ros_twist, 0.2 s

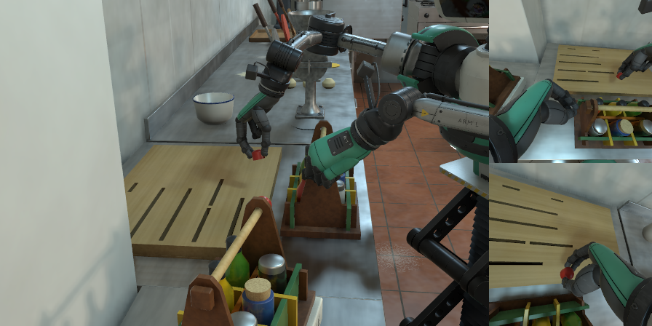R 532 -179 120, -5 31 -95, 58 -77 -28, 20, tips 15 29 124, 23 63 125, 6 63 125, -10 42 56, -22 42 51. L 482 68 155, -21 -59 -78, -98 15 15, 0, tips 15 -43 124, 24 -51 125, 6 -50 125, -10 -41 61, -21 -40 55. Base. Camera 896 930 549, -27 -89 -36, -95 30 -3

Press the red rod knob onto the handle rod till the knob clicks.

right_twist: {linear: {x: -0.050, y: -0.015, z: 0.038}, angular: {x: 0.49, y: 0.23, z: -0.42}}
right_gripper: {position: 0.004}
right_thumb: {thumb_x: 0.000, thumb_y: 0.000, thumb_z: 0.000}
right_index: {index_x: 0.000, index_y: 0.000, index_z: 0.000}
right_middle: {middle_x: 0.000, middle_y: 0.000, middle_z: 0.000}
right_ring: {ring_x: 0.000, ring_y: 0.000, ring_z: 0.000}
right_little: {little_x: 0.000, little_y: 0.000, little_z: 0.000}
left_twist: {linear: {x: 0.000, y: 0.000, z: 0.000}, angular: {x: 0.00, y: 0.00, z: 0.00}}
left_gripper: {position: 0.000}
left_thumb: {thumb_x: 0.000, thumb_y: 0.000, thumb_z: 0.000}
left_index: {index_x: 0.000, index_y: 0.000, index_z: 0.000}
left_middle: {middle_x: 0.000, middle_y: 0.000, middle_z: 0.000}
left_ring: {ring_x: 0.000, ring_y: 0.000, ring_z: 0.000}
left_little: {little_x: 0.000, little_y: 0.000, little_z: 0.000}
cmd_vel: {linear: {x: 0.000, y: 0.000}, angular: {z: 0.00}}
